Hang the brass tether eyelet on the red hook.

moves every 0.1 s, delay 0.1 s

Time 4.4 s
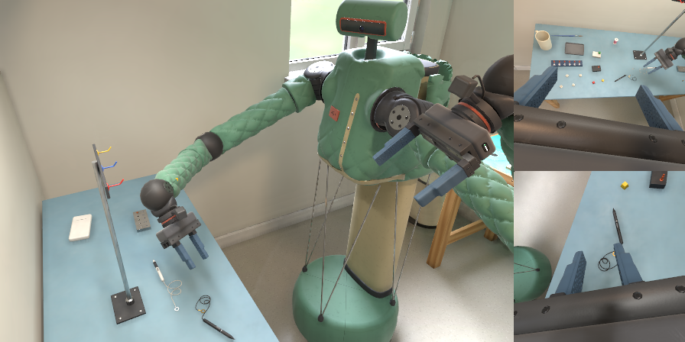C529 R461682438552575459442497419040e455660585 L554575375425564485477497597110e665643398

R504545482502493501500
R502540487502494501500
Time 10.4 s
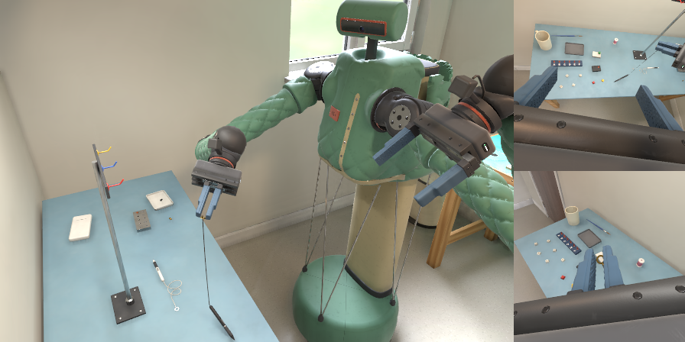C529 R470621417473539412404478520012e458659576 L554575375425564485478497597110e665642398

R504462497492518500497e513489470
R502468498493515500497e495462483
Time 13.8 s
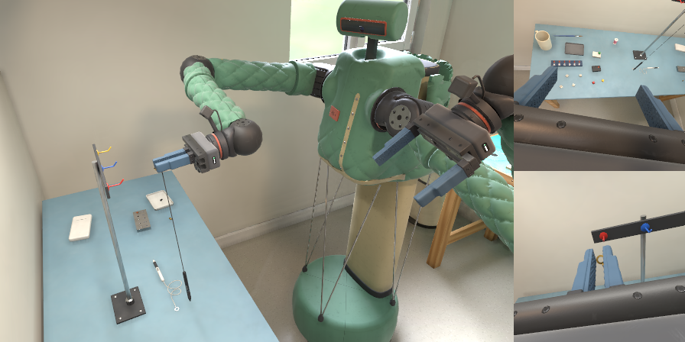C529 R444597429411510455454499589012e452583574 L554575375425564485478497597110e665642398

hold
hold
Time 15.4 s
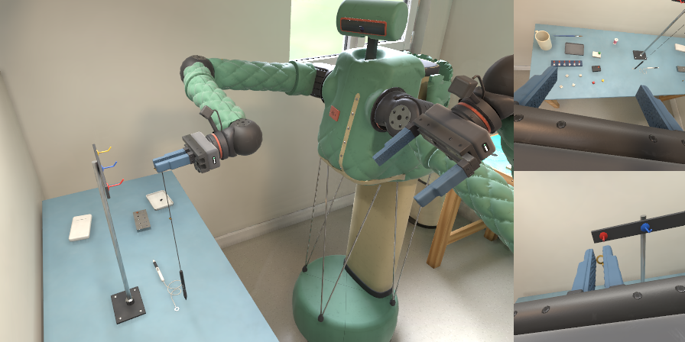C529 R444597429411510455454499589012e452583574 L554575375425564485478497597110e665642398

hold
hold
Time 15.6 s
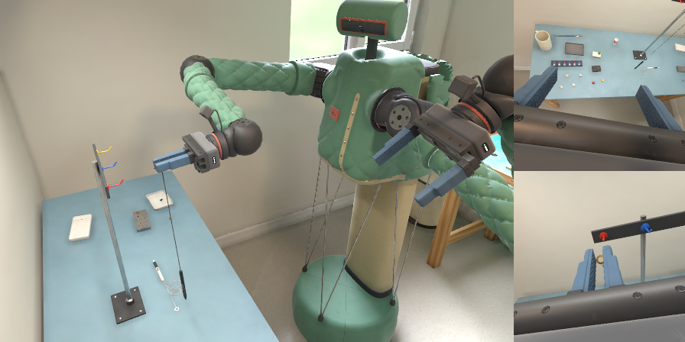C529 R444597429411510455454499589012e452583574 L554575375425564485478497597110e665642398

hold
R495498500e503501494
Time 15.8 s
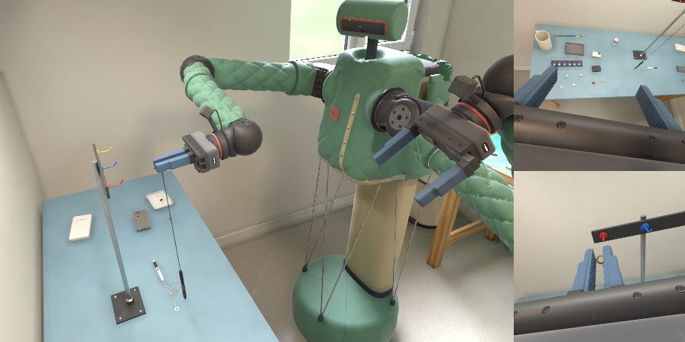C529 R444597429411510455454499589012e452583574 L554575375425564485478497597110e665642398

R489498497e505494493
R485497495e507487493
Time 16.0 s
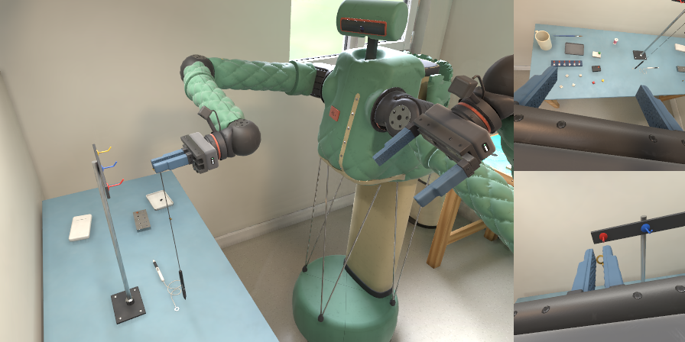C529 R443597428411510455455499589012e452583574 L554575375425564485478497597110e665642398

R483497494e509482492
R482498494e510482491
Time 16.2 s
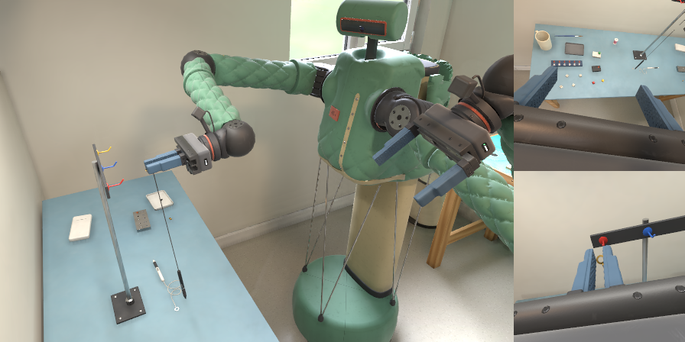C529 R439597426411509455455499589012e453579574 L554575375425564485478497597110e665642398

R481497494e511483489
R484498495e510488489
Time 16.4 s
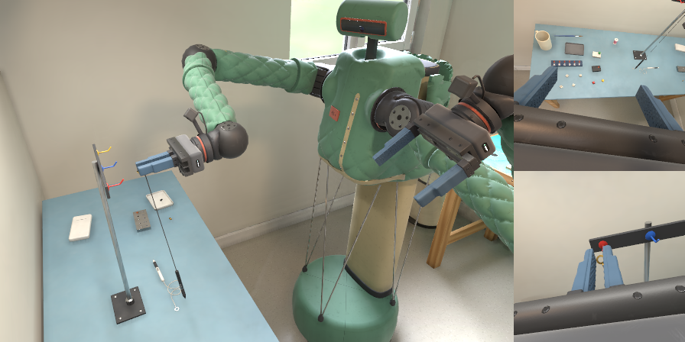C529 R435597425411509455454499589012e455574573 L554575375425564485478497597110e665642398

R486499496e509492489
R490500498e507497489
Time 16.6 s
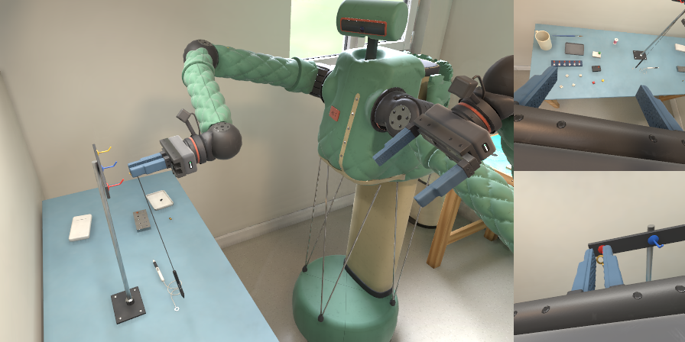C529 R431597423411509455454499589012e457570572 L554575375425564485478497597110e665642398

R494501499e507498489
R497502500e507498489
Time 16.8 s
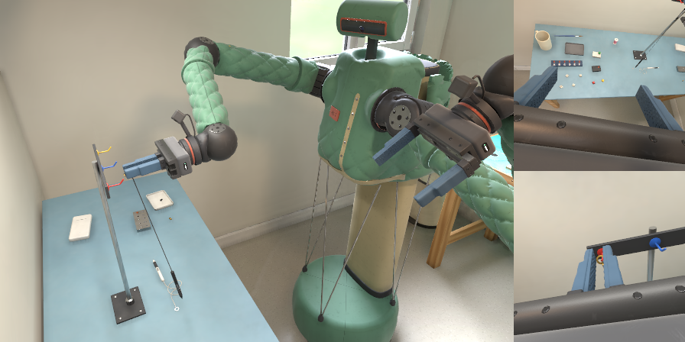C529 R429598422411510455455499589012e458568572 L554575375425564485478497597110e665642398

R498502500499500500500e508497488
R497503500498500502500e508498487
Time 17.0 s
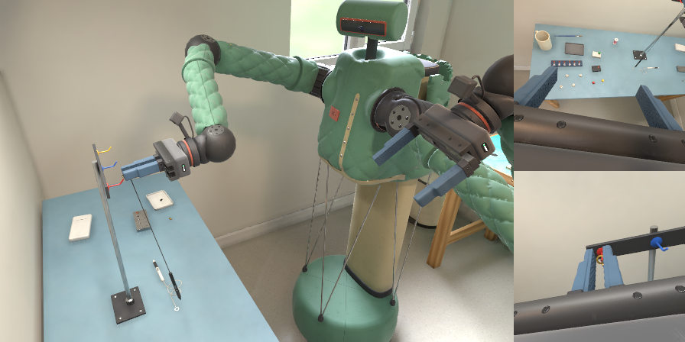C529 R428598422411509455454499589012e459566571 L554575375425564485478497597110e665642398

R497502500497500505500e509499485
R498502501497501507500e509501484
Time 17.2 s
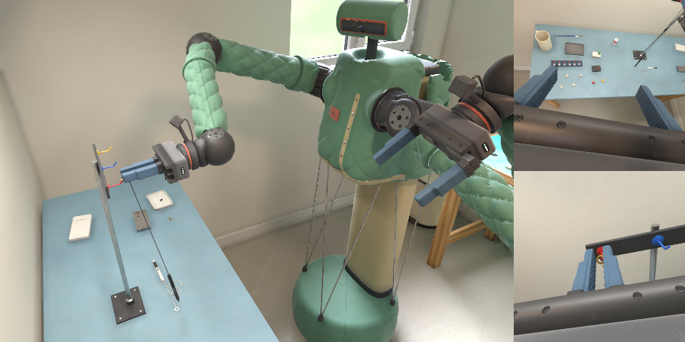C529 R428599422411507454454500589012e460564570 L554575375425564485478497597110e665642398

R498502501496501507500e510501483
R498502500496501507500e510502483
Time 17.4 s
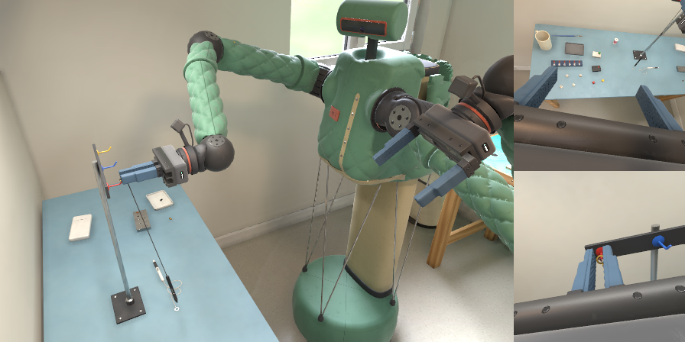C529 R427600421411501455455500589012e461563568 L554575375425564485478497597110e665642398

R498501500496500507500e510502483
R498499500496500508500e512500481
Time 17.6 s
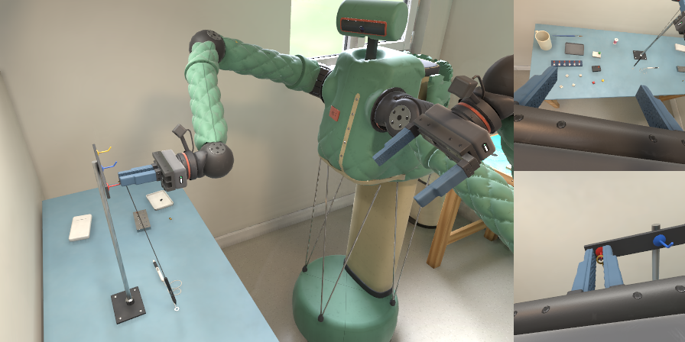C529 R426601421411495455455500590012e463562566 L554575375425564485478497597110e665642398

R497499500496501508500e517495479
R496498500497501506500e516497479
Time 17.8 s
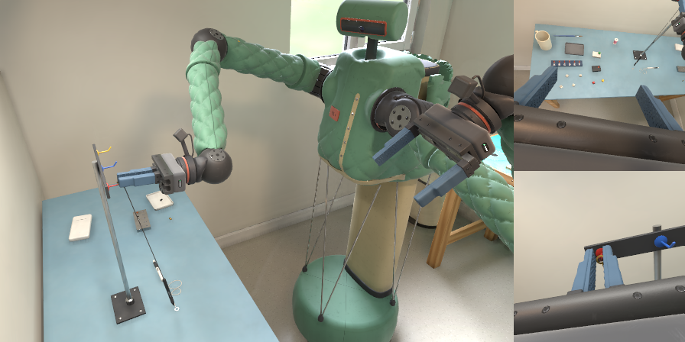C529 R426601420411488456455500589012e465560564 L554575375425564485478497597110e665642398

R497498500e510502485
Re505505490
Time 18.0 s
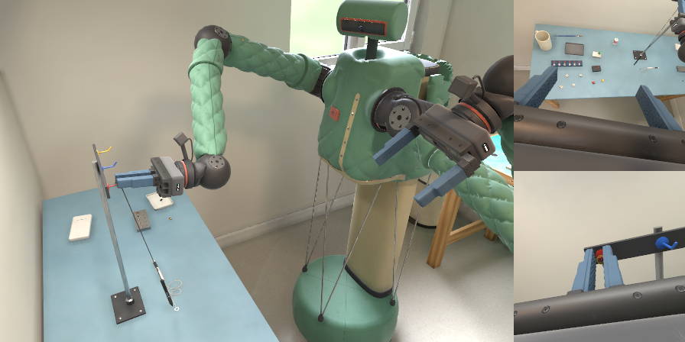C529 R425601420411484456456500590012e468557561 L554575374425564485478497597110e665642398

R499499503500500500500
hold
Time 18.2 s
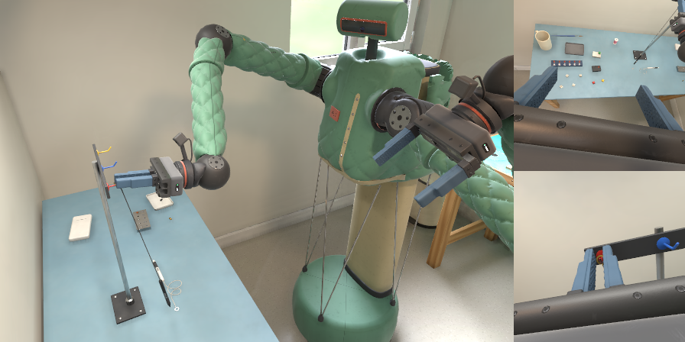C529 R425601420411484456456500590012e469557561 L554575374425564485478497597110e665642398

hold
R501498501
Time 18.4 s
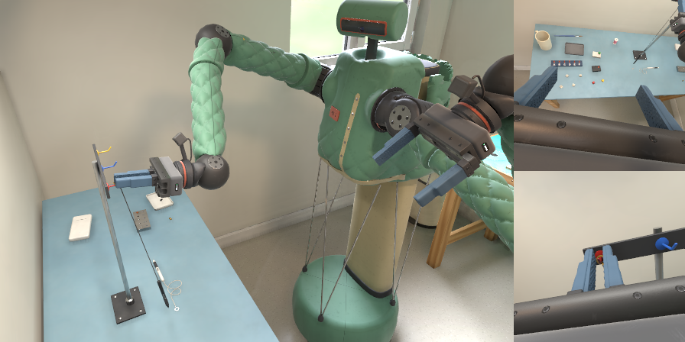C529 R424601420411484456456500590012e469556561 L554575375425564485478497597110e665642398

hold
hold
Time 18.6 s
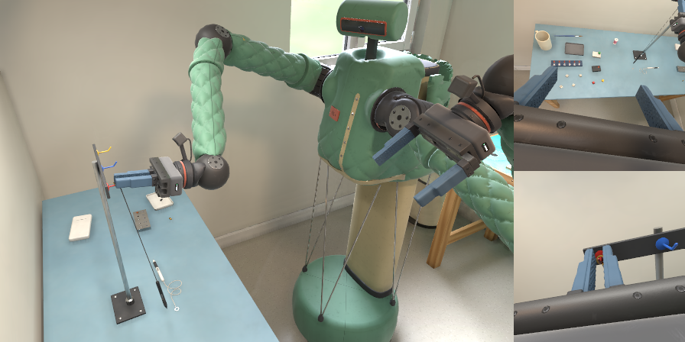C529 R424601420411484456456500590012e469556561 L554575375425564485478497597110e665642398

hold
hold
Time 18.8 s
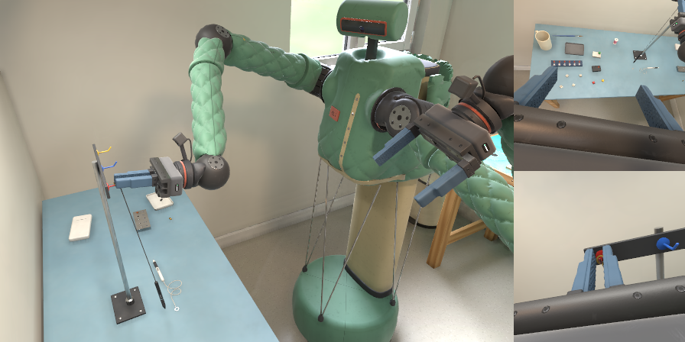C529 R424601420411484456456500590012e469556561 L554575374425564485478497597110e665642398

hold
hold
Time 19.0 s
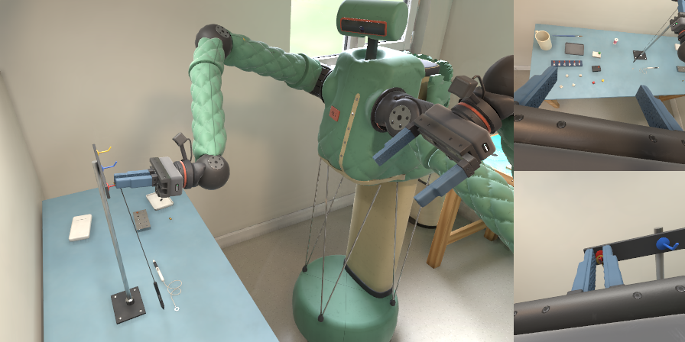C529 R424601420411484456456500590012e469556561 L554575375425564485478497597110e665642398

hold
R501498502500500500533
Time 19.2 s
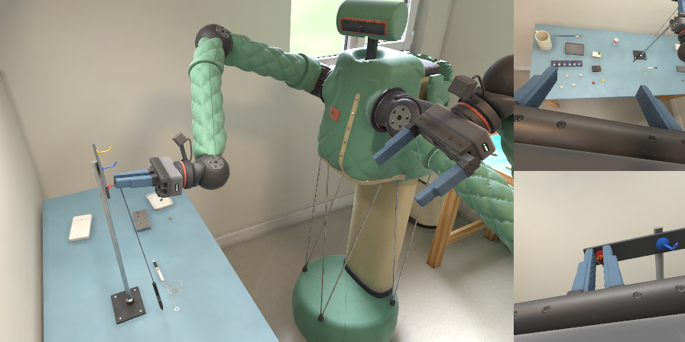C529 R424601420411484456456500590012e469556561 L554575375425564485478497597110e665642398

hold
hold
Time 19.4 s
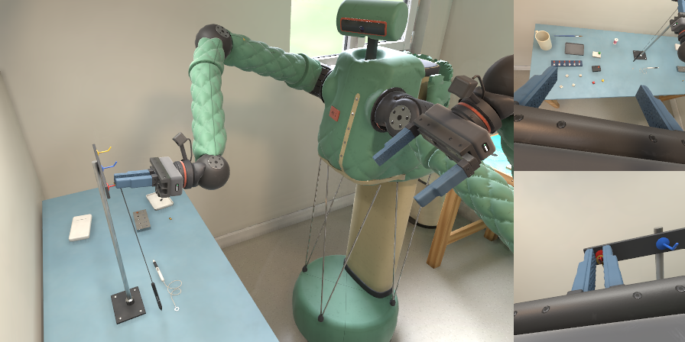C529 R424601420411484456456500590012e469556561 L554575375425564485478497597110e665642398

hold
hold
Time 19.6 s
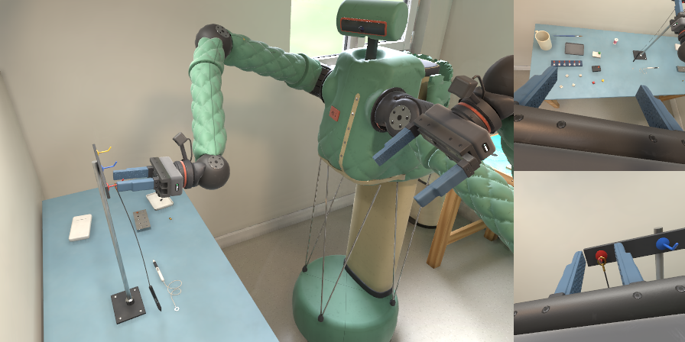C529 R424601420411484456456500590045e469556561 L554575375425564485478497597110e665642398

hold
R503499503500500500507
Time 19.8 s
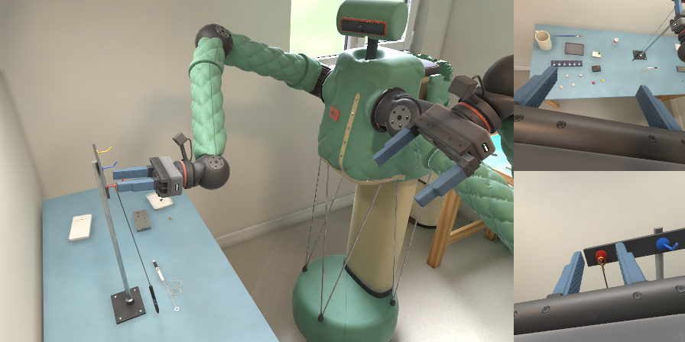C529 R424601420411484456456500590045e469556561 L554575375425564485478497597110e665642398

R512499508501500498500
R520498512502500495511
